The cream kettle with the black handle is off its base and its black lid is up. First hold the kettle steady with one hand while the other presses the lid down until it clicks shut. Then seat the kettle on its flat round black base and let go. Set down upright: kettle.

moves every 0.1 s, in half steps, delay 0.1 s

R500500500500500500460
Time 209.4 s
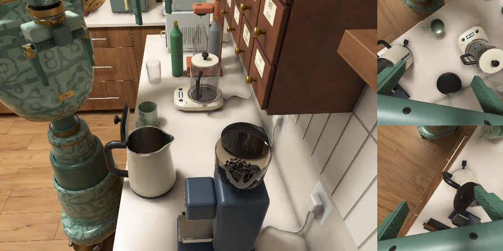C543 R430586390500600500567500574110e364534361 L475579457500600499567501574110e479539528

R504502494504500498460 L490506494
R512506483506502495460 L475518481
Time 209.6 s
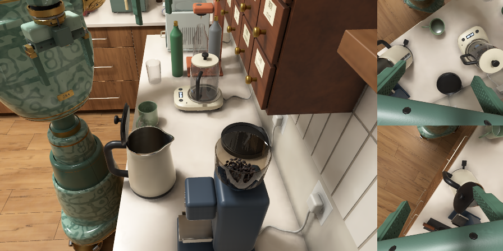C543 R430587390500600500567500574090e364535361 L475579457500600499567501574110e479539528

R520512472509504491460 L460534464497496495500
R527520464514504489460 L447548450495490489500
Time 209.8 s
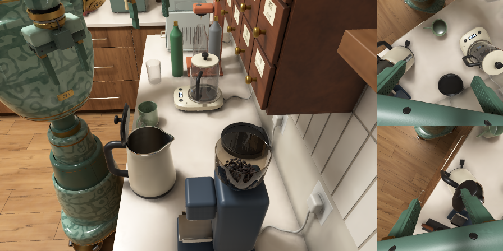C543 R431587388502600502568497573069e363536359 L473581455500600499567501574110e480539526

R531524463516506488463 L439554443494486487500
R529526464516506488500 L438556441493484486500
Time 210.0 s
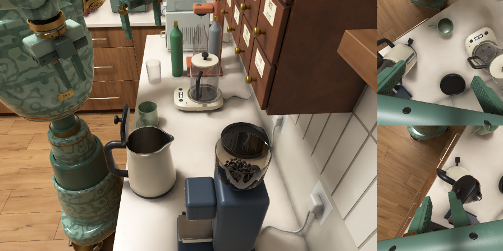C543 R435590383507599509569489572014e363540357 L466588448505600497563499577110e480538521

R528530466516504488500 L440558440492484484500
R529534468515504486500 L442558440491486487500
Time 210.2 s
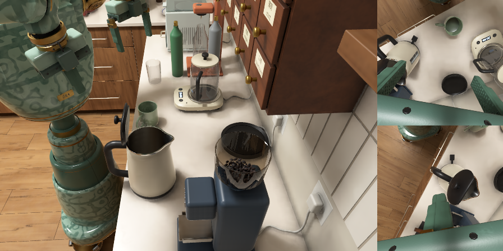C543 R439593380512598515570481569000e362544354 L459594441511599496558497581110e480536513

R529536473515506486500 L443558439491486487500
R528538475516506488500 L444560440490484485500
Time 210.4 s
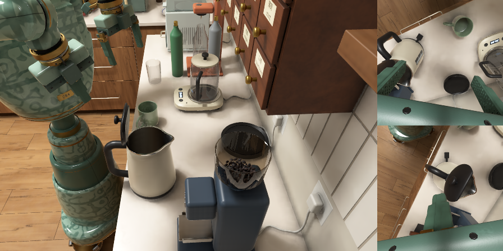C543 R442597376517596521570473567000e362549352 L453600435517598494554496584110e479534503

R523538480514506489500 L446560440490484485500
R519534484511504490500 L447560437491486487500
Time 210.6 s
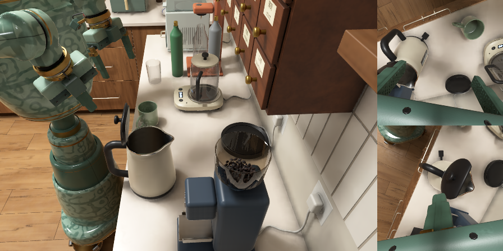C543 R445601374521594526570466563000e362554350 L447607428523597493548495588110e476533491

R515526490509504491500 L450562435491486487500e449514387
R511520495508502494500 L455564435490484485500e442522390
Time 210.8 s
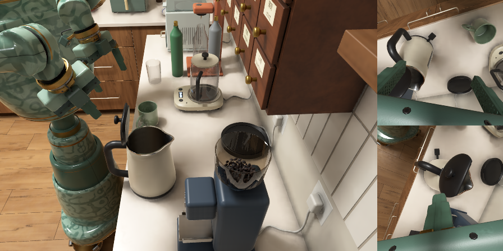C543 R447605372525592530569462561000e362558349 L442614421528596492543495590110e471532479

R505512497505502496500 L459564435490484485500e434528397
R502504499 L463566433492484484500e430534403
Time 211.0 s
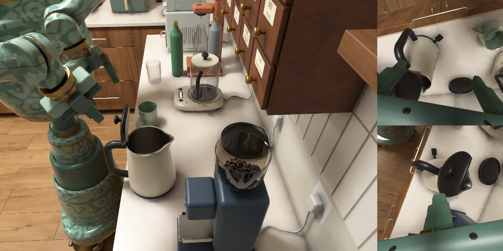C543 R448607371527591532569459559000e361561348 L437621414535593491537495593110e465535466

L469568433492484484500
L477570431490486485500
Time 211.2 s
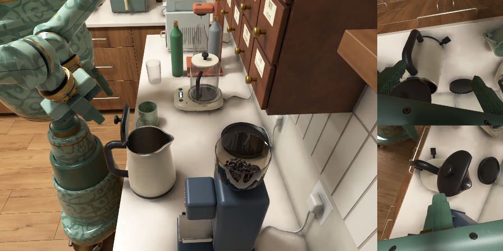C543 R448607371528591532569458559000e361562348 L433629407541591492530495595110e457538455

L491572431491486487500
L504570431490486485500e458586445
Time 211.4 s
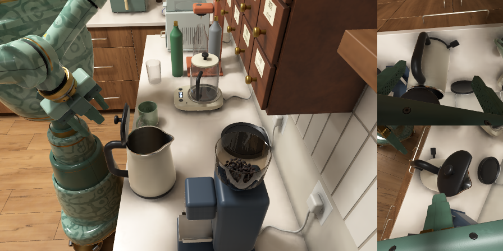C543 R448607371528591532569458559000e361562348 L431637399546588492525496597110e450544446

L517562438491488487500e484596463
Re502502499 L530552452492490488500e504592480
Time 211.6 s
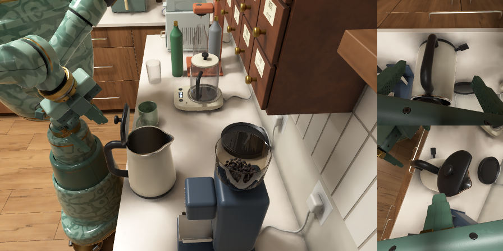C543 R448607371528591532569458559000e361562348 L432645392551586492519497598110e445553440

L533538468493492490500e512576492
L528524480495494494500e513554500
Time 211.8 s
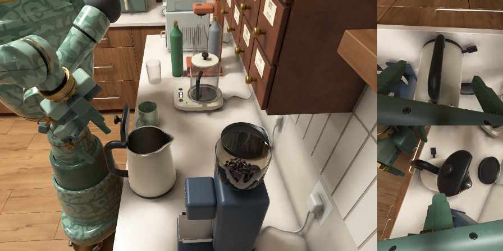C543 R448607371528591532569458559000e361562348 L435649388554584493516498599110e445563438

L519512489498496496500e510534502
Le505514502
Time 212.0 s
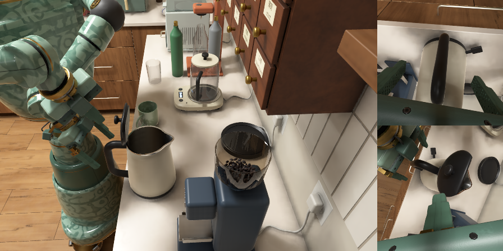C543 R448607371528591532569458559000e361562348 L438652385556582493513500599110e446570438

hold
hold
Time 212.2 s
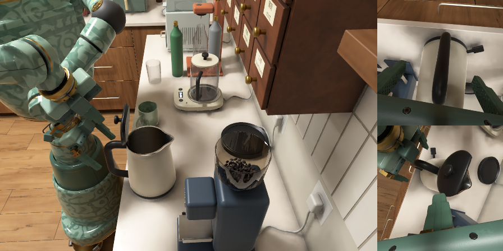C543 R448607371528591532569458559000e361562348 L439652385557582493513499599110e447571438

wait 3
R499498503
hold
hold
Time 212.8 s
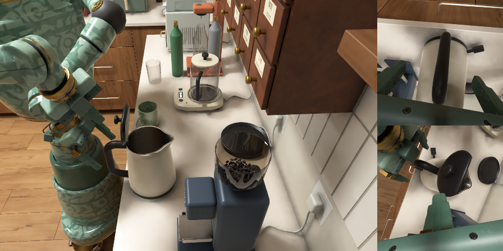C543 R448607371528591532569458559000e361562348 L439652385557582493513500599110e447571438

L503500501499498498500
L510508502499494498500e505520502
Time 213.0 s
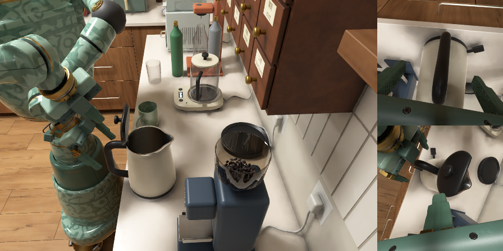C543 R448607371528591532569458559000e361562348 L439652385557582493513500599110e447571438

L519516502500488500500e512534505
L530524503500482500500e510534506
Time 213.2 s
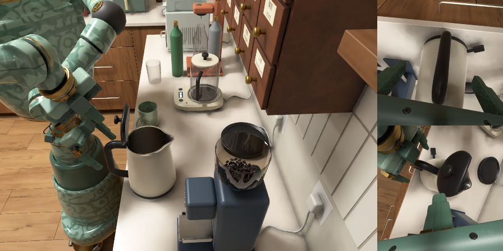C543 R448607371528591532569458559000e361562348 L440653385558582494511500599110e447573438

L538528504500478500460
L538526504500482500460
